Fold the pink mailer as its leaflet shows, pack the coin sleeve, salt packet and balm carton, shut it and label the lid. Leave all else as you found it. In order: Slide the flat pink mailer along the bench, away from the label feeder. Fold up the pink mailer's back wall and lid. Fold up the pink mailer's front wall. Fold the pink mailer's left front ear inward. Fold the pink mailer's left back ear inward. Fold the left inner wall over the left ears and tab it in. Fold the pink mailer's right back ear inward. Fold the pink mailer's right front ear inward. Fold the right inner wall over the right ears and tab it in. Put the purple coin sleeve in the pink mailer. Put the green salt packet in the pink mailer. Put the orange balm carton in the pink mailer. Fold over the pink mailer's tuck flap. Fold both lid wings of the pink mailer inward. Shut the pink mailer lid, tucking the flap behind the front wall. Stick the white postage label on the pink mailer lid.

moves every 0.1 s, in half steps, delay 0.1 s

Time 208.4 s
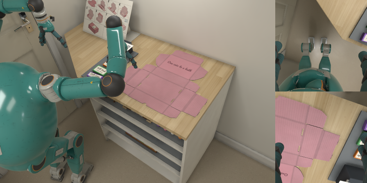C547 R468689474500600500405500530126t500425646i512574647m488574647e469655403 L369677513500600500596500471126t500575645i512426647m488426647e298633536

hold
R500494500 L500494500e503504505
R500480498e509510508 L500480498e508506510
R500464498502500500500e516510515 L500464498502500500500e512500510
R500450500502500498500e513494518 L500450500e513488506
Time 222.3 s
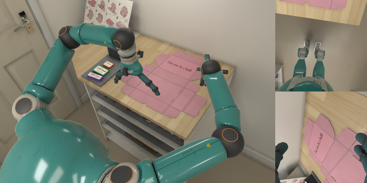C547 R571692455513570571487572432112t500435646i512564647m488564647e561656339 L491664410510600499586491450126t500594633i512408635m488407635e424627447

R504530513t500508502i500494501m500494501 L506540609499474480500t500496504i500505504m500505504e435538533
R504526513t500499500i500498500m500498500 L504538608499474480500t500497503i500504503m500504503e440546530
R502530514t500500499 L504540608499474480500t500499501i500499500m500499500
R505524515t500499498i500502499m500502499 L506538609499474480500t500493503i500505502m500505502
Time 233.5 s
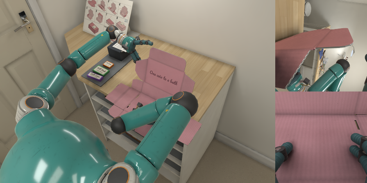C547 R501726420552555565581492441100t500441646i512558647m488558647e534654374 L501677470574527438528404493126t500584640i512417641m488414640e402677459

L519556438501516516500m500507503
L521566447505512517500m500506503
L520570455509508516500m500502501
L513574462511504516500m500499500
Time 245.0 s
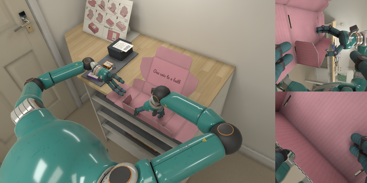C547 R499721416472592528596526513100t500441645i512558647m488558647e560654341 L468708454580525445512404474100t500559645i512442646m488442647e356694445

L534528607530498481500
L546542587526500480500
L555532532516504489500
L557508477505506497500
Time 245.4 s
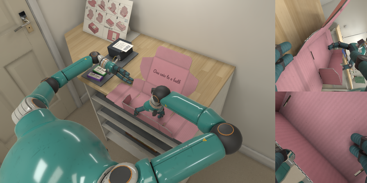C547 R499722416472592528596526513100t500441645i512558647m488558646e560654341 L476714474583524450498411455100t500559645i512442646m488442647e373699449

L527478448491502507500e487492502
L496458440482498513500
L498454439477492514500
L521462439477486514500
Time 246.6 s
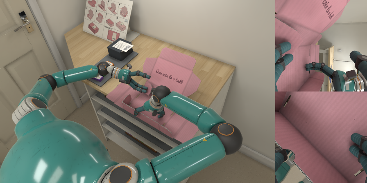C547 R499721416472592528596526513100t500441645i512558647m488558646e560654341 L499705453593524471520404483100t500559645i512442646m488442647e372694451

L469500513500510500500
L439494524500522502500
L427498546496526501500
L431504561493524503500
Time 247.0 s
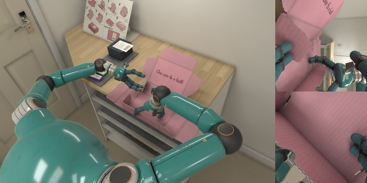C547 R499721416472592528596526513100t500441645i512558647m488558646e560654341 L490705457589525462519404481100t500559645i512443646m488442646e369695450

Rt500501501 L458506541496516501500i500499500
hold
hold
hold
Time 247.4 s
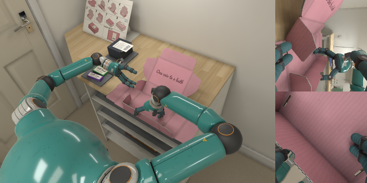C547 R499721416472592528596526513100t500441646i512558647m488558646e560654341 L482705463585524454517403482100t500559645i512442646m488442646e369695450

Rt500501500
hold
L486506502516500499500
R504520501497502506500 L455518500550502494500
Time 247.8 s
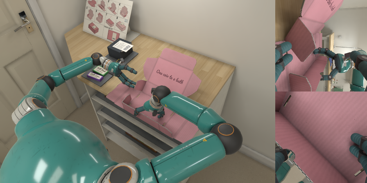C547 R499721416472592528596526513100t500441646i512558647m488558646e560654341 L482705463585524454517403481100t500559645i512442646m488442646e369695450

R504520501497504506500 L431526498574502493500e415470477
L426528495581502492500e404464469
Rt500501499 L428528494581504492500
L428530492581504492500
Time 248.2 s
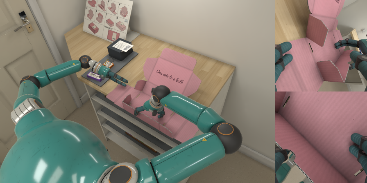C547 R500722416472592528596526511100t500441646i512558647m488557647e560654341 L467711463587540471512426434100t500559645i512442646m488442646e353690445

Rm500509500 L428528492581504490500
L428530492579504491500
L428532494579504491500
L428534496579504489500
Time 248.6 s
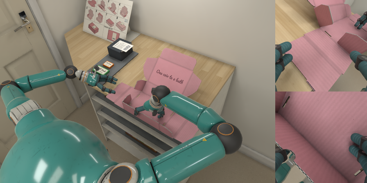C547 R500721416472592528596525511099t500441645i512558647m488557647e560654341 L451717462590544496507478403100t500559645i512442646m488442646e334685433

Rm500510499 L431538502577504489500
Rt500500501 L433542511577502491500
R502522498499500508500 L458538517562500493500
L517528521533500496500
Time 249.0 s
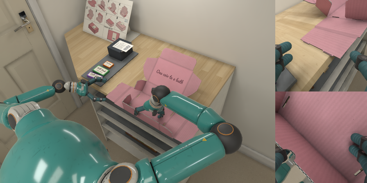C547 R500721416473592528596525511100t500441645i512558647m488557647e560654341 L436725463592534518506533406100t500559645i512442646m488442646e323698410

L557504524506506501500
Rt500501500 L553466519488516508500
Rm500510498 L535446510478524510500
L532450503476528510500
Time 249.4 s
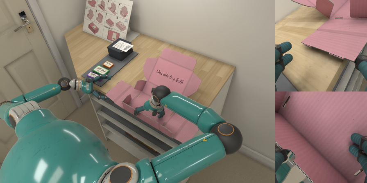C547 R500721416472592529596525511100t500441646i512558647m488557647e560654341 L445722467593534512498536407101t500560645i512442646m488442646e328702415

L534462504476528510500
R504520499m500510499 L536468502476526510500
L540474503474524510500t500499501
L550486503468522509500
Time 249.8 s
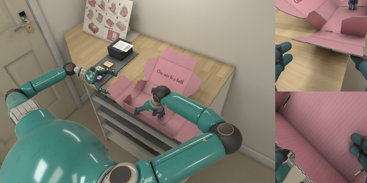C547 R500722416472592529596526511100t500441646i512558647m488558646e560654341 L452713466590540486477518405101t500560645i512442646m488442646e337696430

L558498504464520508500t500498501
Rm500510499 L560504502462520508500
L562506505462518510500
L561514511464516510500
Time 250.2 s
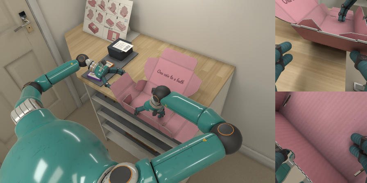C547 R500722416472592529596526511100t500441646i512558647m488558646e560654341 L464713466583538460460491409100t500559646i512442646m488442646e353698442

L562518517464516510500t500499500
L564520519463516512500
Rm500510500 L562516515467514515500
L563506501471508517500t500499499
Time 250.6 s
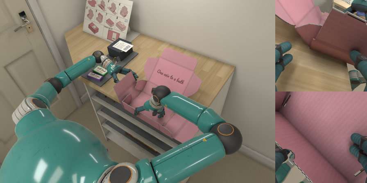C547 R500722416472592529596526511100t500441646i512558647m488558646e560654341 L477716468574530440450464421100t500559646i512442646m488442646e377700450

L559494488477504516500
Rm500511499 L553488477482506511500
L538488466485506504500
L512490453489502494500
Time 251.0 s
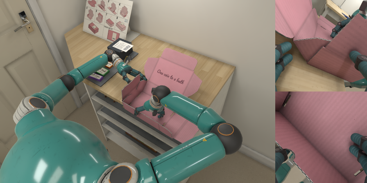C547 R500721416472592529596526511100t500441646i512558647m488558647e560654341 L488714464567526430450447432099t500558645i512442646m488442646e394698452

L493492448495496485500t500501500
L493494446502494478500i500504501
L499492459506494477500t500501501i500504502
L502496476t500501501i500502501m500505502
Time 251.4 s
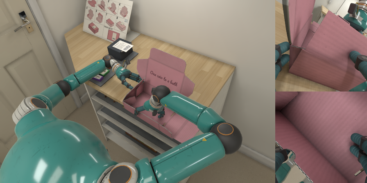C547 R500721416472592528596525511100t500441646i512558647m488559647e560654341 L487711455572517432446451431102t500558645i512441646m488437645e387704449

Rt500499500 Lt500501501i500501500m500507502
Rm500510499 Li500499500m500506502
Lt500496501i500502500m500507502
R505522497 L508504491504494499500t500492501i500505501m500510502
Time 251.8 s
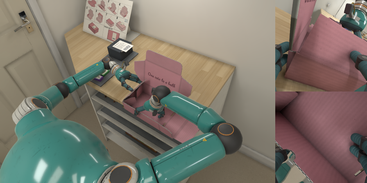C547 R500721416472592528596525511101t500440646i512558647m488558647e560654341 L487711453573515433445454431104t500560646i512441647m488436646e385706447

R509522493 L520506477513478496500t500489501i500508501m500512502
R512522492t500501500 L526508470521470498500m500512502
R512522492 L519512473530474503500
R507522493497502508500 L510516479537484510500t500497500i500502500m500507501
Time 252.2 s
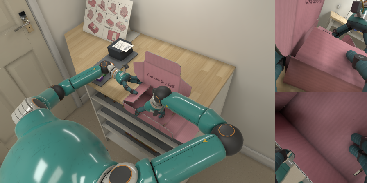C547 R501721416472592529596525512100t500440646i512558647m488557647e561654340 L491712450582520446456462419091t500552646i512447647m488441647e379708445

L504518487540492517500t500501500i500500499m500505501e472452522
Rm500512498 L501518492535492520500t500504500i500499500m500503501
R505522495 L495514503521480520500t500505499i500498499m500502500
Rt500502500 L490510510509468518500t500504499i500497500m500501500
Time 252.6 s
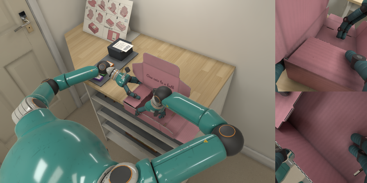C547 R501721416472592529596526512100t500440645i512558647m488557647e561654339 L492715448582543461467480408090t500552646i512446647m488442647e373700449

L489506514504462515500t500503500
Rm500513498 L487506514502460514500t500502500m500501500
L484504507502458511500i500499500
Rm500513497 L486502500503458509500t500501500i500498500m500499500
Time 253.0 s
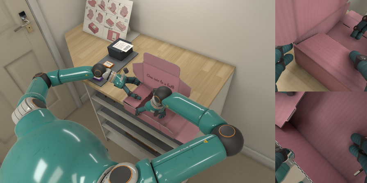C547 R501721416472591529596526512099t500441645i512558647m488557647e561654339 L489716451584553486496480402099t500559646i512444647m488443647e366691451

L484502497503458509500
L489502502503464507500
Rm500513498 L495502503502480502500
hold
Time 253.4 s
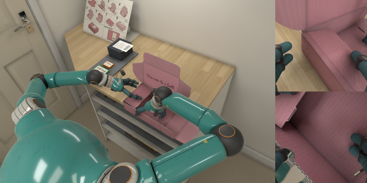C547 R501722416472591529596526512099t500441645i512558647m488558646e561654339 L486717451582557509524482404101t500561645i512442647m488442647e363691450

Lt500498500
R502502500500500500500 L502502500t500497500
Rm500514498
Rt500499500m500510499
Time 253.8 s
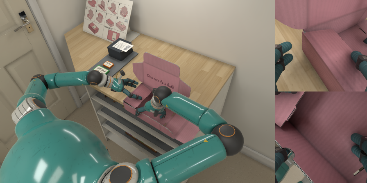C547 R501721416473592529596524512103t500442645i512558647m488566645e561654339 L486717451581557510524482405101t500560645i512442647m488442647e363692449

Rm500497501 Lt500497501
Rm500495501
R502506500m500493501
R503514496497502506500m500492501 L500502502
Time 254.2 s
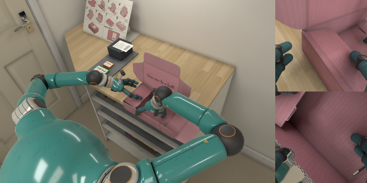C547 R501721416472592529596525512104t500441645i512558647m488566645e561654339 L486716451581557510524482405100t500560645i512442647m488442647e363692449

R503522494496504510500i500499500m500495502 L499502504502498500500
R503524494t500505501i500495501m500492503
R501524492495502507500t500510502i500492501m500490504 Lt500497500
Rm500490503
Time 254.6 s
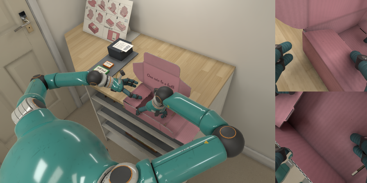C547 R502721416472591530596526511102t500440645i512556647m488564645e561655338 L485716451581557511525483405100t500560646i512442647m488442647e363692449

Rt500509501i500495500
R497524493t500505500
Rt500503500i500500499m500492502
Rt500501500i500502500m500493502 L502504500497506504500t500493501i500504500m500504500
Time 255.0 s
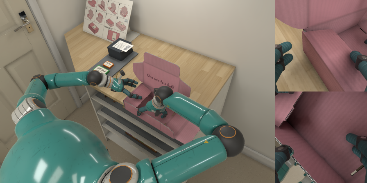C547 R502721416472592529596525512094t500446646i512550647m488563645e561654339 L485716452581557511525483405100t500559645i512442647m488442647e363693449

Rt500500499i500503500m500494502 L505506497490524510500t500494500
Ri500503500 L507506495485540518500e525464523
Rt500499500m500495502 L507502495485538518500i500504500m500504500
L507500497488516510500i500504500m500504500
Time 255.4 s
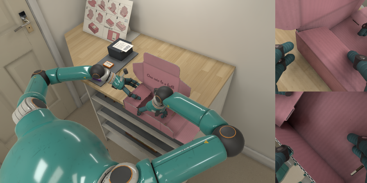C547 R502722416472592529596525512096t500444646i512552647m488562645e561655339 L486717450576564491508476403091t500554645i512446647m488445647e366687452

Ri500502500m500496502 L506500501493496505500t500498500i500504500m500504500
L504502503495486503500t500497500i500504500m500504500
L503500505496484501500i500504500m500504500
L505500505494482501500t500496501i500504500m500504500
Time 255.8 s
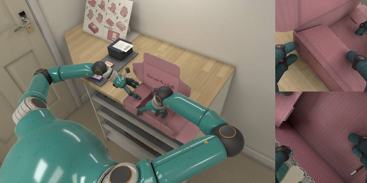C547 R502722416473592529596525512098t500443646i512554647m488563645e561655339 L487717450574566489512471405086t500553645i512450647m488450647e369687453

L505502505494482501500t500495501i500504500m500504500
Rt500500499 L506502503494480499500t500495500i500504500m500504500
L506502503494478499500i500505500m500505500
L506502503494476499500t500496500m500505500
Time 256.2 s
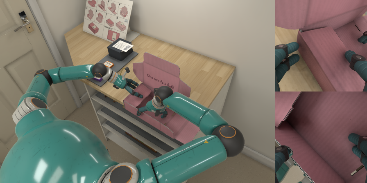C547 R502722416472592529596525512098t500443646i512554647m488563645e561655339 L488717451575566497525467409078t500550646i512455647m488454647e369688453

L506500503496476497500t500501500i500505500m500505500
L506500501494474497500i500505500m500505500
L506502499494470497500i500505500m500505500
L506502499496468497500i500505500m500505500
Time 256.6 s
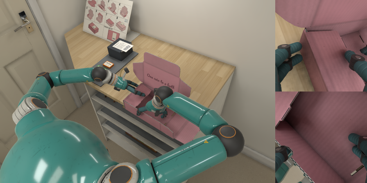C547 R502722416473592529596525512099t500443645i512554647m488563645e561655339 L489717451576565508541462417073t500550645i512460647m488460647e370691452

L506500499500466498500i500505500m500505500
L508502499502464502500i500505500m500505500
L508506501505464509500i500505500m500505500e557522500
L510512504509464520500i500505500m500501500e574510505
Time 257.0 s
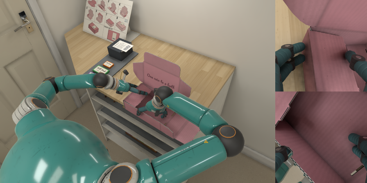C547 R502722416473592529596525512099t500443645i512554647m488563645e561655339 L490717451571565527561463430069t500551645i512466647m488465647e376699450

L508516503510470524500i500506500e578504505
L503516505508486524500i500506500e558496506
L499518506504496523500i500506500
L499514506503500519500i500506500m500499500
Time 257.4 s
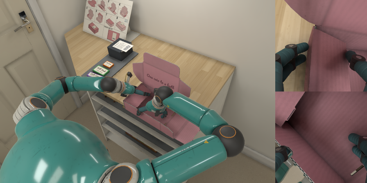C547 R502722416473592529596525512099t500442645i512554647m488562645e561655339 L490720452554573542577478439065t500551645i512472647m488466647e390700451

L499514504503502517500i500506500
L499512504503502517500i500506500
L499510504505500515500i500506499
L499508504508500514500t500491500m500505499
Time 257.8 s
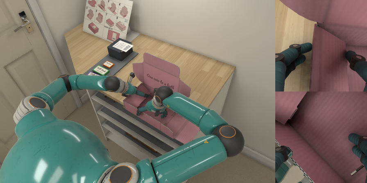C547 R502722416473592529596525512099t500443645i512554647m488563645e561655339 L489722453545578544578489438063t500551645i512478647m488465647e394698452

L499508504508500512500i500503499
L497504506505500509500t500491500m500506499
L495502507503500505500t500493500i500504499m500504500
L492502509504500503500t500493500i500504499m500504500
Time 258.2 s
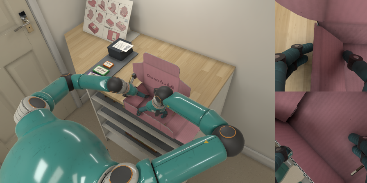C547 R502722416473592529596525512099t500442645i512554647m488562645e561655339 L489723453539579547578498438053t500546645i512481646m488470646e398696453

L492502509502500502500i500504499
Lt500494500i500503500m500503500
Lt500494500i500503500m500503500
Lt500494500i500503500
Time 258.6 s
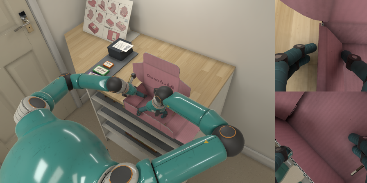C547 R502722416473592529596525512099t500442645i512554647m488562645e561655339 L487724454539579548578499438046t500543646i512485645m488474646e397696453

Lt500493500m500502500
R502500502500500500500 L502500500i500503500m500502500
Lt500494499m500502500
R500500502 L500500502t500494499i500504499m500503499
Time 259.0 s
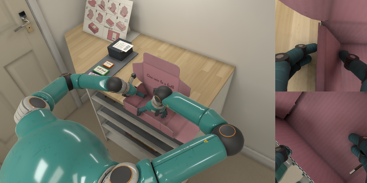C547 R503721416475592529597523513097t500442645i512554647m488560647e561654339 L488724454538579548578500438041t500539646i512486646m488476646e397696453

Lt500493499i500507498m500504499
Lt500492499i500508498m500504499
Lt500492499i500509498m500504500
R500502500 Lt500491499i500510497m500505500
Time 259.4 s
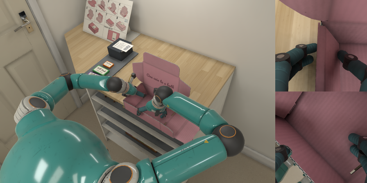C547 R502721416473592529596524512097t500442645i512554647m488559647e561654339 L487724454538579548579499438035t500536645i512487646m488480645e397696453

R496508497499502506500 L500500498t500491498i500511496m500505499
R493518493496502510500 L498500498t500490499i500513496m500506499
R493522491496502510500m500499500 Lt500490498i500515495m500506499
R495522491 L500500498t500491498i500516494m500505499
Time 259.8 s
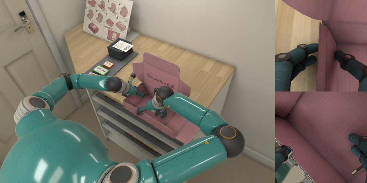C547 R502721416471591530596526511098t500443645i512554647m488561646e561655338 L487723455538579548579500438025t500530645i512489646m488486644e397696453

R497522491495502507500 Lt500490498i500518493m500506499
Lt500489498i500518493m500505499
Lt500488497i500520491m500506498
Lt500487497i500521491m500506498
Lt500486496i500521490
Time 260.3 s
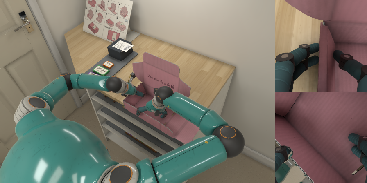C547 R502721416472591530596526511098t500442645i512554647m488561645e561655338 L487723455538579548579499438021t500528645i512491647m488490644e396696453

L502500498t500485496i500522490m500506498
L498500500t500484495i500522489m500507497
L495500503
L495500503t500483495i500523488m500507497
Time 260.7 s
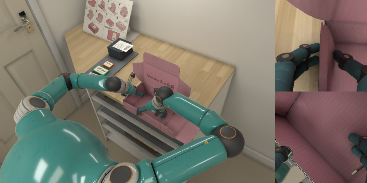C547 R502722416472591530596526511098t500442645i512554647m488561645e561655338 L486723455539579548579499438019t500528645i512492647m488491644e396696453

L493500505t500480494i500524488m500508497
L493500507502500502500t500479493i500524487
L493500507
Lt500476492i500524487m500507497
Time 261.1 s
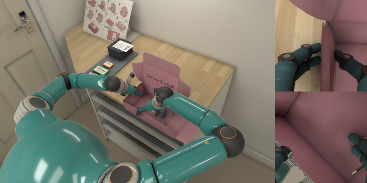C547 R502722416471591530596526512098t500442645i512554647m488561645e561655338 L486723455539579548578499438018t500529645i512494647m488494643e395695453

hold
hold
hold
L497500506t500477492i500523486
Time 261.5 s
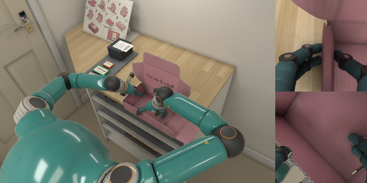C547 R502722416472591530596526512098t500442645i512554647m488561645e561655338 L485723455538579548578499438014t500527645i512496646m488495643e394695453

hold
Lt500479493i500525486m500507498
Lt500483494i500524486m500506498
hold
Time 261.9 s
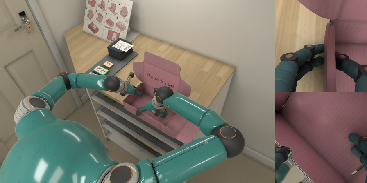C547 R502722416472591530596526512098t500442645i512554647m488561645e561655338 L485724456538579548579500438004t500521644i512500645m488499642e394695453

Lt500482493m500506497
Lt500481493i500524485m500506498
Lm500505498
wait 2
L499498496514492498500e512498500
L497498493529486495500t500482493m500504498e526488502
L497500493530490489500e515482507
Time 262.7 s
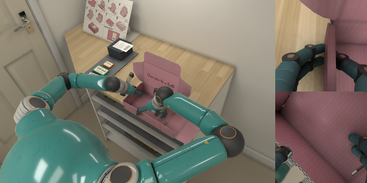C547 R502722416472591530596526512098t500442645i512554647m488561645e561655338 L485723456537577552580502440004t500521644i512500646m488499643e395695453

L499502496525496486500t500483494e501480508
L501506496516500489500t500484494e502470511
L501510496510500492500m500504499e505460515
L498516498t500490497i500521487m500500501e506464513
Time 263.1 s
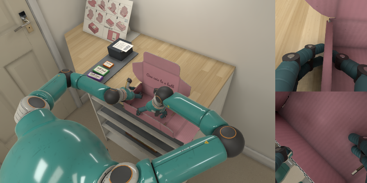C547 R502722416472591529596526512098t500442645i512554647m488561645e561655338 L484724455539563567584506445004t500520644i512500646m488499643e397690455

L498520498505502497500t500489496i500521486m500501500e507474507
L498522498t500487496i500523485m500503499e504490503
L498522498t500482493i500517491m500507496e502504498
hold
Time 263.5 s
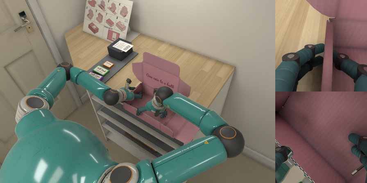C547 R502722416472591530596526512098t500442645i512554647m488561645e561655338 L484724455540562567584505445004t500520644i512500646m488498644e398682458

L498522498i500517491
hold
hold
R497496493497502506500
